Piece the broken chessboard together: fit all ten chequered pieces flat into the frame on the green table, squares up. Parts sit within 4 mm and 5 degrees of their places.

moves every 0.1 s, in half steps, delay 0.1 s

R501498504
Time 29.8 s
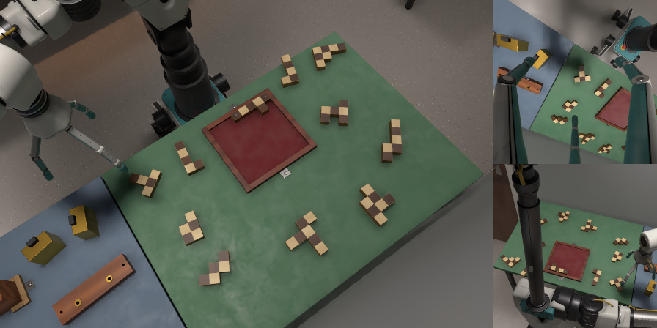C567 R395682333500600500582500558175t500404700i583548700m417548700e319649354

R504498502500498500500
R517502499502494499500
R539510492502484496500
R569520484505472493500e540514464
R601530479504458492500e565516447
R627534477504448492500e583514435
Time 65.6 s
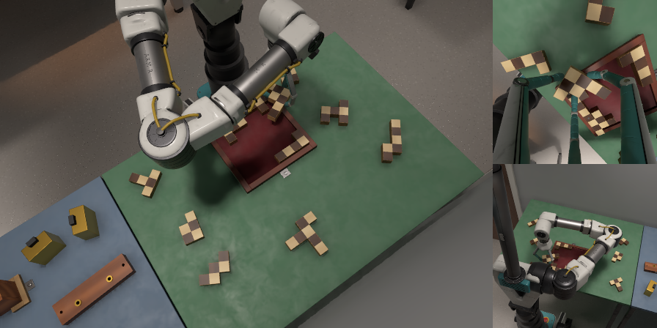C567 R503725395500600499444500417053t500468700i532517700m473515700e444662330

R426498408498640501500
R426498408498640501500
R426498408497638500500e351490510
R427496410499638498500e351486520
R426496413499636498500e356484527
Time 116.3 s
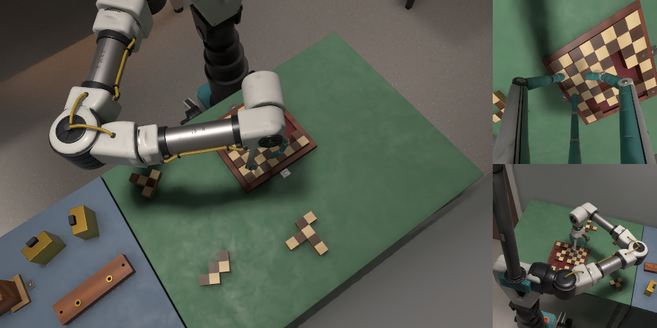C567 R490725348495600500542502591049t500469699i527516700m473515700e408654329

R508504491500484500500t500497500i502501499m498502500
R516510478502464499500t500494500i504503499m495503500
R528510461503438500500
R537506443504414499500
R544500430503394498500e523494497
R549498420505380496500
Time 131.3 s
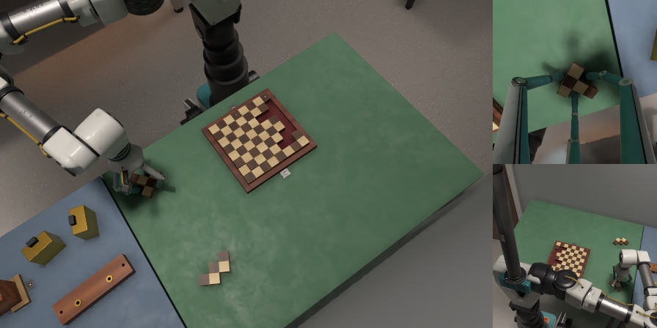C567 R411735335500600500405500531054t500467700i529517700m471517700e338646383

Ri488493500m513493500
Rm506496500
Rt500502499i492496498m510495498
Rt500504499i488494497m513493497
Rt500505498i485493495m517493495
Rt500506498i481493493m519493494
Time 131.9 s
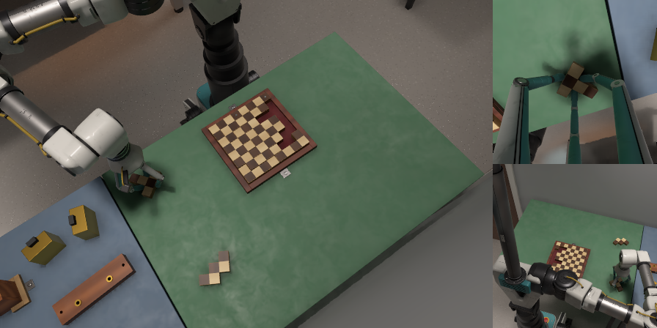C567 R411735335500600500405500531033t500470700i517508701m483508701e338646383

Rt500507498i479494492m521493492
Rt500509499i477495492m522494492
hold
hold
hold
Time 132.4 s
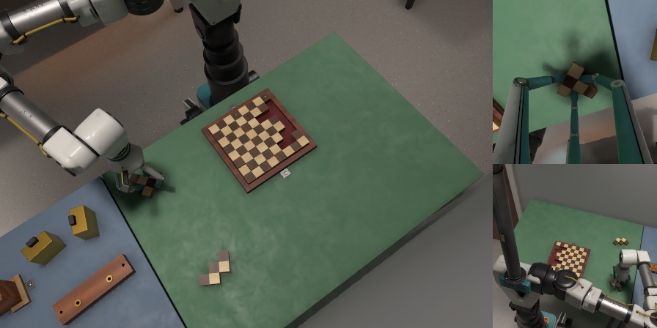C567 R411735335500600500405500531031t500471699i516508700m484508701e338646383

R502484503
R502470503
R502448503
R500436503
R500446503
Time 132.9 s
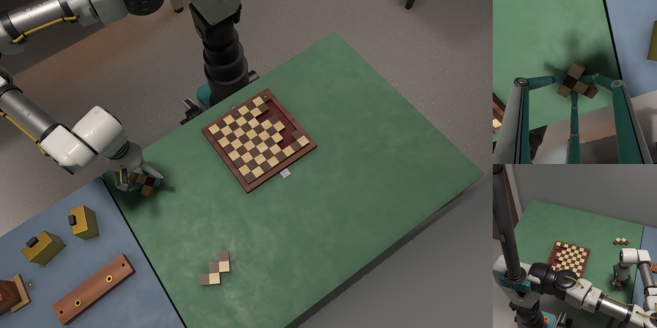C567 R412732335500600500405500531031t500471700i516509700m483508701e338646384

R500466503
R501486504501500502500
hold
hold
hold
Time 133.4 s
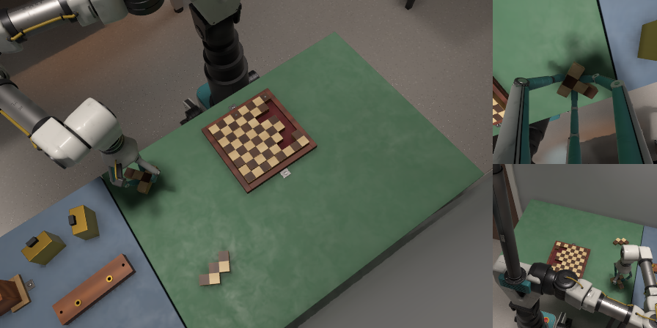C567 R412726335500600500405500531031t500471700i516509700m483508701e337646384

R517496512500494500500
R537494524500488500500
R568494541500480500500e520508461
R593496557500474500500e531514440
R614498571500466500500
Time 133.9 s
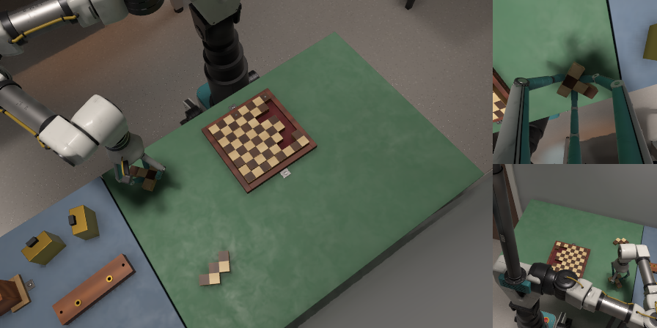C567 R416725338500600500403500526031t500471700i516509700m483509701e339646381

R627496578500462500500
R632496584500460500500
R635498585503458500500
R636498586503458500500
R636498586502458499500e640514377
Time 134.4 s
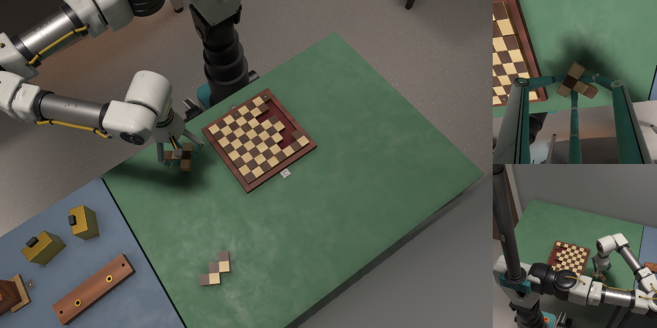C567 R440725352499600500400499502031t500471700i516509700m483508701e352649361

R636498586502460499500e658514384
R636496586502460499500e671512394
R636498586502460499500e682514408
R635498587502458499500
R635498587502458499500
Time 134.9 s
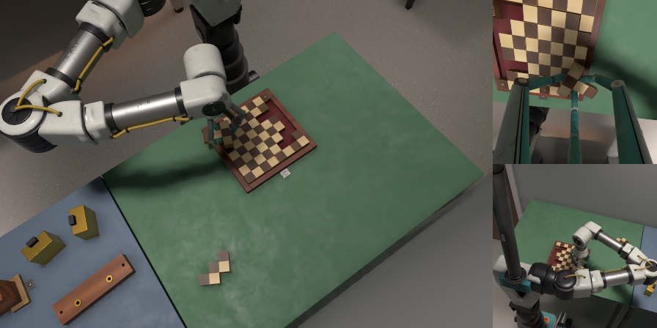C567 R466725368499600501403499474031t500471700i516509700m483508701e385652336

R634498586500458500500
R626498579500462500500
R611498570502468499500e653506491
R584502556500476497500
R556506540500482497500
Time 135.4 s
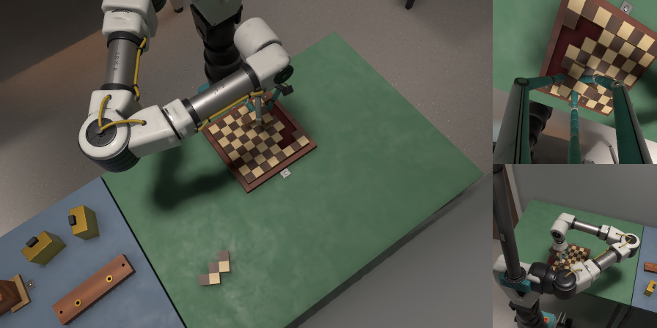C567 R492725383498600501414499449031t500471700i516509700m483508701e424655328

R530510522
R514508512
R504506505
hold
hold
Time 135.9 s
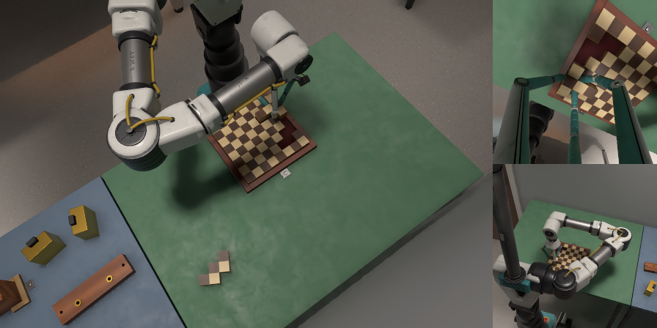C567 R499727388499600501418500443031t500471700i516509700m483508701e434656328

hold
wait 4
R501500502
R501502502
R500504503
R500508503
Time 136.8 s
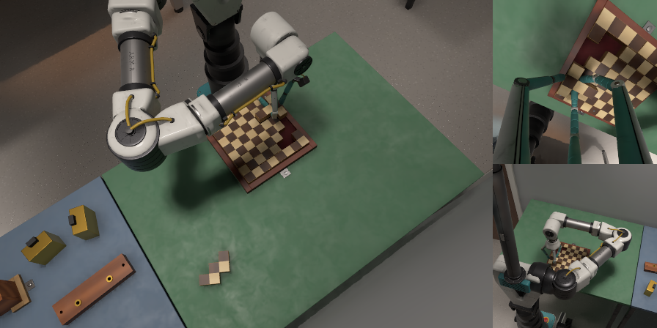C567 R499728387499600501418500443031t500471700i516509700m483508701e434656328

R500510503
hold
R501506502
R501504502
R500504503
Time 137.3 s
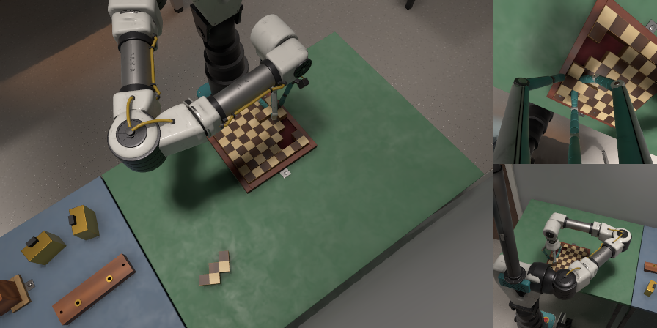C567 R499730387499600501418500443031t500471700i516509700m483509701e434657328

hold
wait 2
R502500503t500499500i498499499m503499499
Rt500499500i499500500m501500500
Ri500501500m500501500
R500498503i500501500m499500500
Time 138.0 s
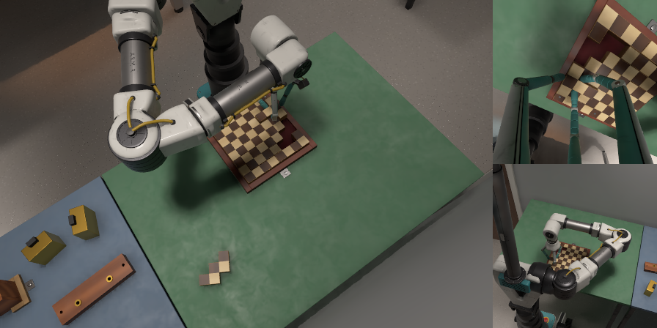C567 R499730388499600501418500443034t500470700i517509700m482509701e434658328

R500494503t500499500i501501500m499501500
R500486503t500498500i502501500m498501500
R500478503t500494500i506504500m495504500
R500472503t500494500i510506499m490507499
R500474503t500497500
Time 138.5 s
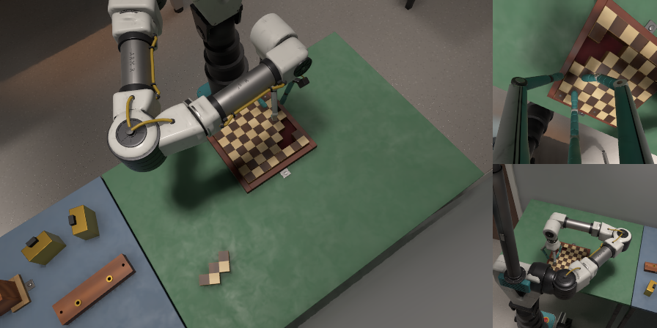C567 R499728388499600501418500443044t500465700i522512700m478512701e434657328

R501478502t500501500m496503499
R501484502t500503500i501501500
Rt500504500
hold
hold
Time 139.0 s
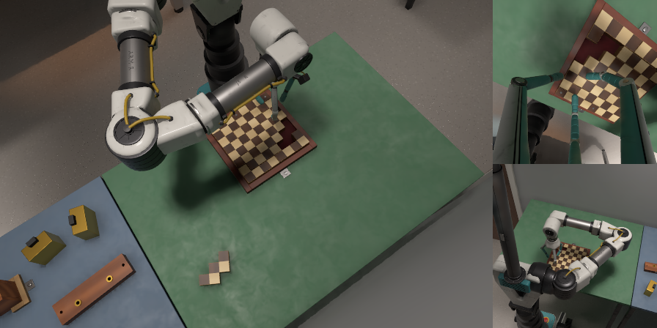C567 R499725387499600501418500443053t500467700i528516700m472516700e434655328

hold
R493504485500502500500t500497500i502501500m498501500
R488510461500504500500t500492500i507504500m493504500
R476510427500510500500t500488500i511506500m489506500
R467506399500512500500
R460500374500516500500
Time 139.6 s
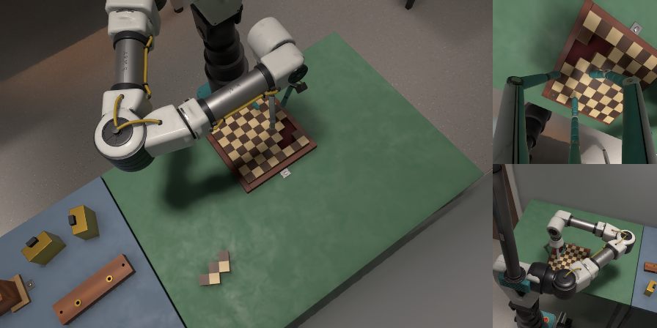C567 R497726381499600501416500445072t500457700i537521700m463521700e428655328

R456498359498516501500i501501500
R452498352498518501500e378486517
R451498347497518500500
R451498347497518500500
R451496347497518500500
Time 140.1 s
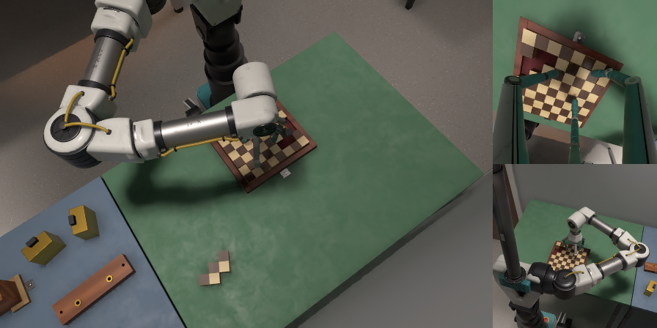C567 R488727353499600502411500455077t500455700i539522700m461522700e405654330

R451496347497518500500
R451496347497518500500
R449498347497518500500
R450498346497518500500
R450496346497518500500e481492508
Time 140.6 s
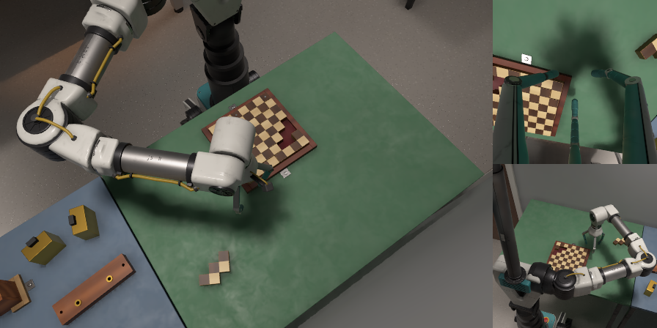C567 R479726322500600501406500466077t500455700i539522700m461522700e391653334

R451496347497518500500
R451496347497520500500
R451496350497518500500
R454496361496518501500
R461498378496514501500
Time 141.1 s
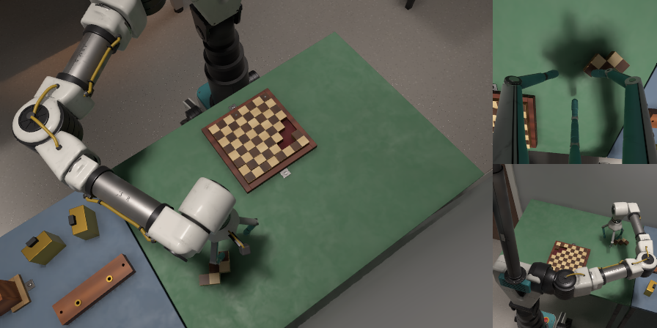C567 R469726292500600501402501478077t500455700i539522700m461522700e390652334

R470502409496512501500
R479506438
R488508466498504501500
R496506485
hold
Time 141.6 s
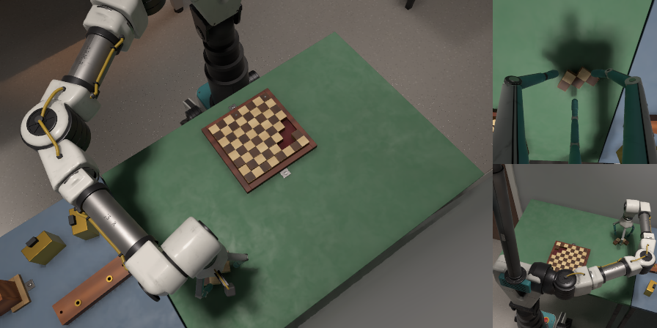C567 R464728276500600500401500484077t500455700i539522700m461522700e394653333

hold
R500500503
hold
R500498503
hold
hold
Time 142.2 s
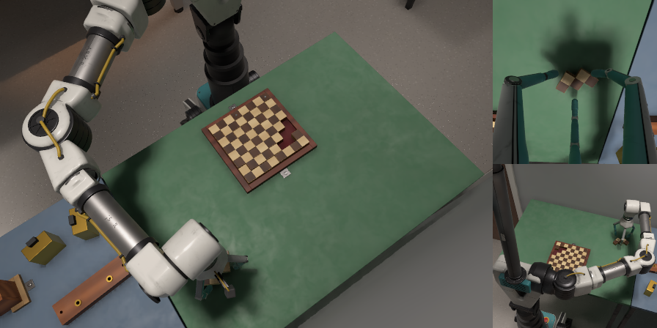C567 R464728275500600500401500485077t500455700i539522700m461522700e395653332

hold
R500506503
R500516503
R500526503
R501530502499500498500
R501526502
R500520503
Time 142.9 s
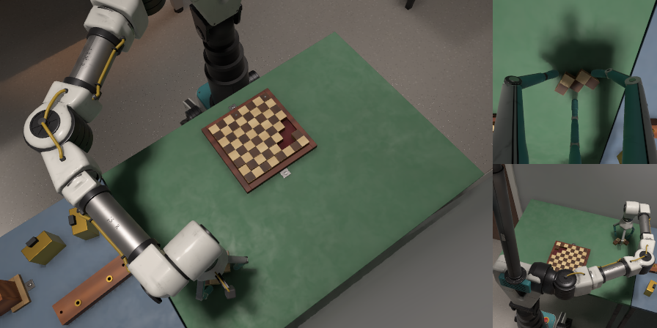C567 R464732275500600500401500485077t500455700i539522700m461522700e395654333

hold
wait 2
R502498503
hold
hold
Rt500514500i492495500m516491500
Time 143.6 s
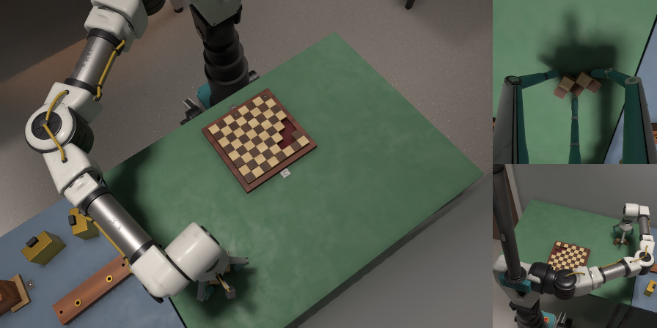C567 R464735275500600500401500485077t500455700i539522700m461522700e394655333

R500496503
hold
Ri496498500m507496500
Rt500503499i493497499m510495498
Rt500505499i490497499m513494497
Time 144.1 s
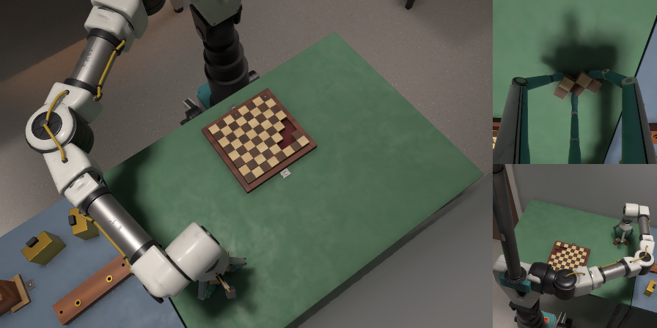C567 R464735275500600500401500485055t500467700i534519700m474514700e395655333

Rt500506499i487496498m515494496
Rt500506499i484495497m517493495
Rt500507499i481494497m519493495
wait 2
R500484503
R500468503
R501446504
R501436504
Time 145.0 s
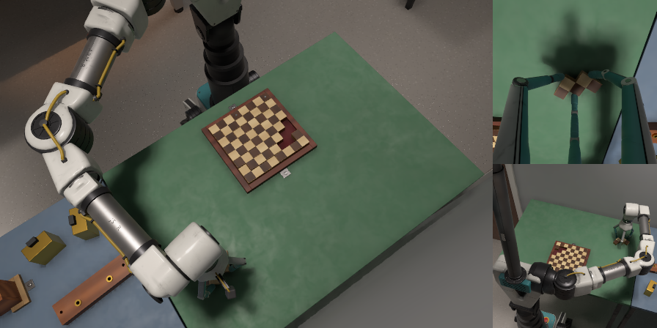C567 R463734275500600500401500485053t500469700i533519700m475514700e394655333

R501446504
hold
hold
hold
hold
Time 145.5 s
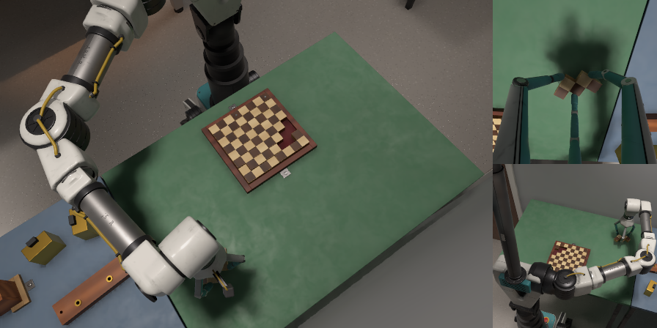C567 R464725275500600500401500485053t500469700i533519700m475514700e394652333

R509494521500498500500
R519492541500494500500
R535492574500490500500
R551494600500486500500e490496503
R562496624500482500500
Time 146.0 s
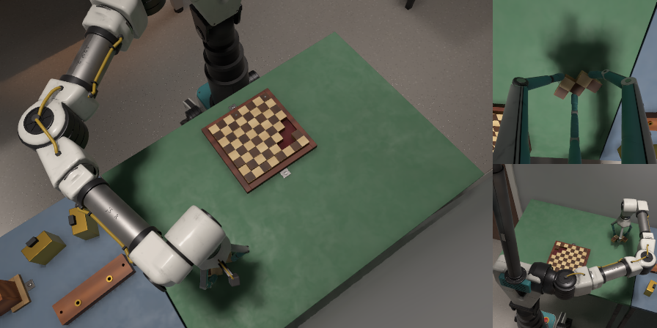C567 R467725282500600500402500481053t500469700i533519700m475514700e393652333

R569496639500480500500
R572496647500478500500
R572498650500478500500
R573498651500478500500
R573498651500478500500
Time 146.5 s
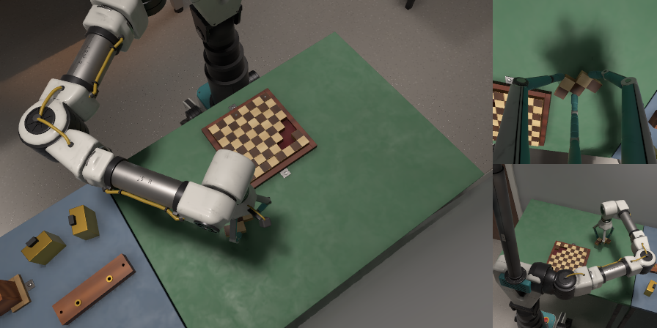C567 R480725308500600499405500468053t500469700i533519700m475514700e394652333

R573496651501478502500e552502485
R575496650503478500500e566502484
R575496650503478500500e576502484
R573498651502478499500e584504485
R573498651500478500500
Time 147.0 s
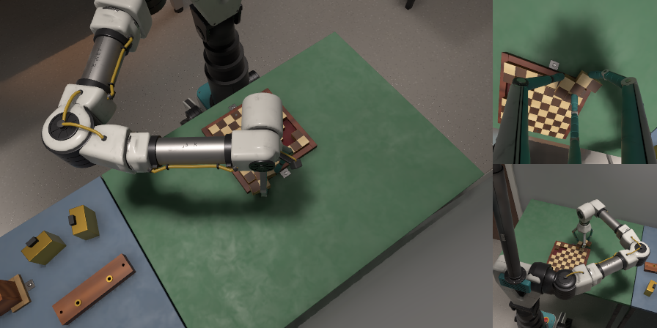C567 R495724337500600499411500454053t500469700i533519700m475514700e405652330

R570498648500478500500
R566498639500480500500
R558500622500482500500
R543502593500486500500
R531506565500490500500
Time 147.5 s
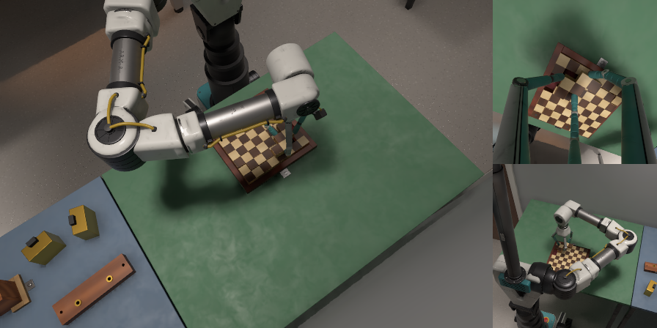C567 R508725364500600498418499443053t500469700i533519700m475514700e426653327

R517510538
R508510519
hold
hold
hold
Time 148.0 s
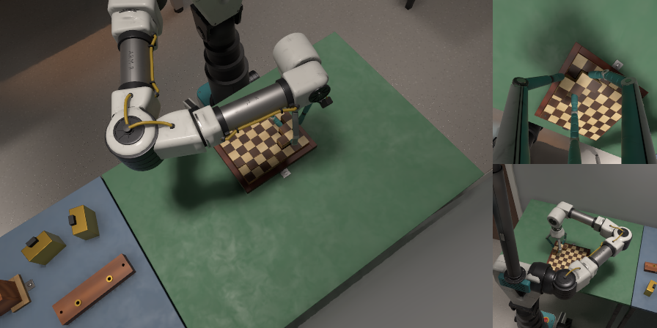C567 R511727370500600498420499440053t500469700i533519700m475514700e434655328

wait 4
R501498502
R500500500
R500504500
R500508503
R500510503
R500512503
R500510503
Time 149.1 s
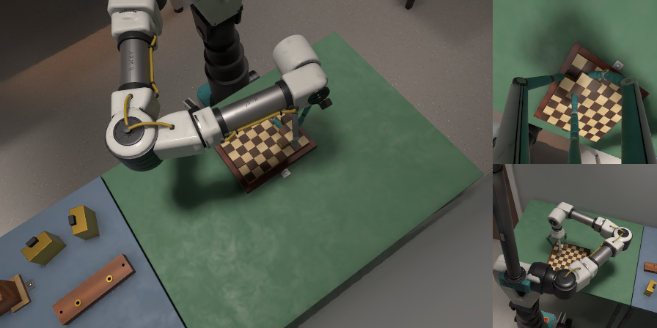C567 R511728369500600498420499440053t500469700i533519700m475514700e434655328

R500508503
R500508503
hold
hold
R501500502
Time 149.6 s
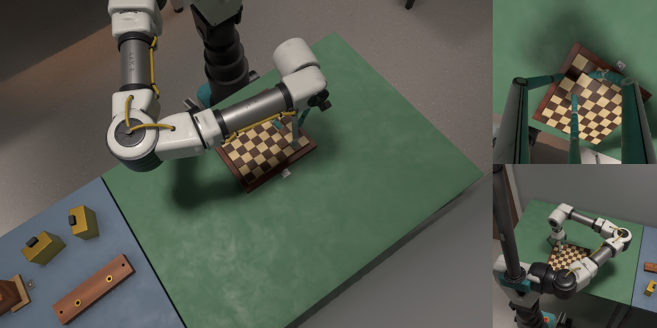C567 R511730370500600498420499440053t500469700i533519700m475514700e434656328

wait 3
Rt500501500i499499500m501500500
R501500504t500499500i500500501m500500501
Ri500501500m499500500
R500498503t500499500i500501500m499501500
R500492503t500498500i501501499m498501500
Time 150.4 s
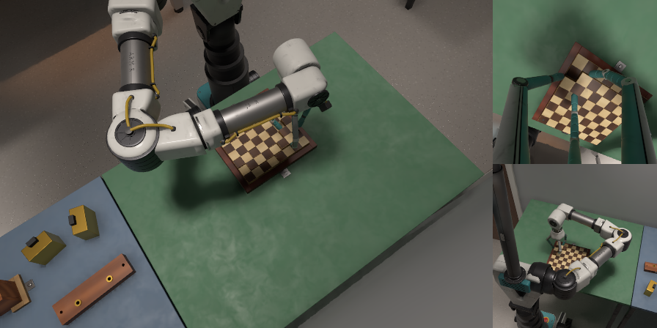C567 R511730369500600498420499440056t500467700i536519701m474514700e434656328

R500486503t500497500i501501499m497502500
R500478503t500491500i506504499m489507500
R500470503i505503500
R500452503i502501500m494504500
R501432502i498499500
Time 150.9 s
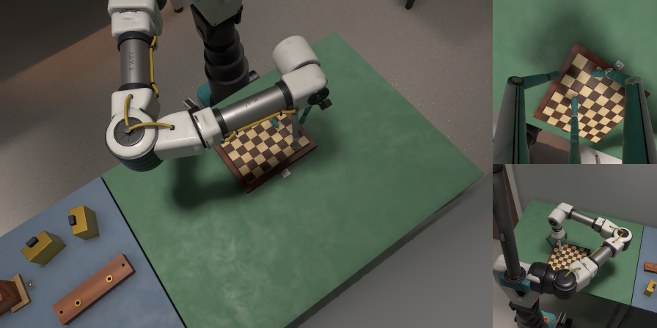C567 R511728370500600498420499440073t500459700i541523700m464520700e434655328

R501410502i496498500e500452500
R501398504e500446500
R501398504e497446500
R501410504
R500432503
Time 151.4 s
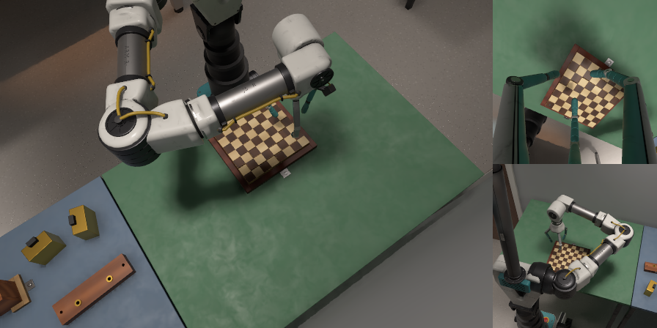C567 R511712370501600498420499440072t500458700i537521700m463521700e434647328

R501452502
R500472503
hold
hold
hold
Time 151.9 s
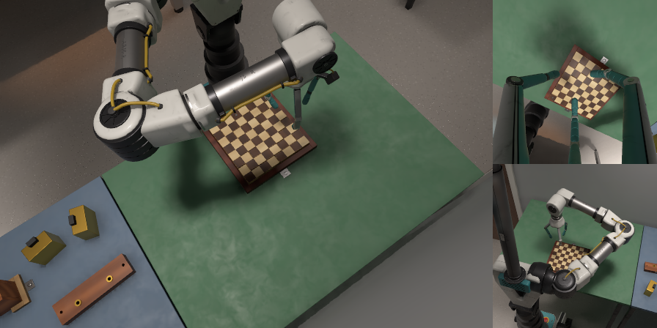C567 R511703369500600498420499440072t500458700i537521700m463521700e434642328

hold
hold
hold
hold
hold
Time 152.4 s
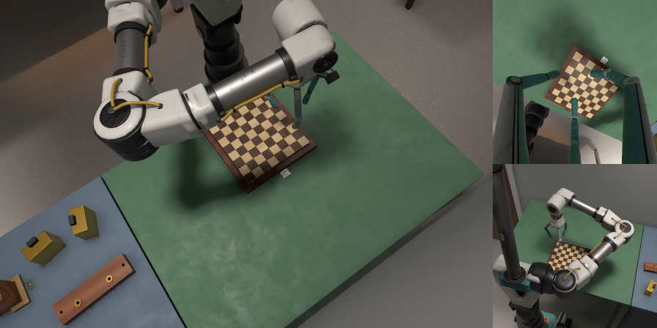C567 R511702369500600498420499440072t500458700i537521700m463521700e435642328

hold
hold
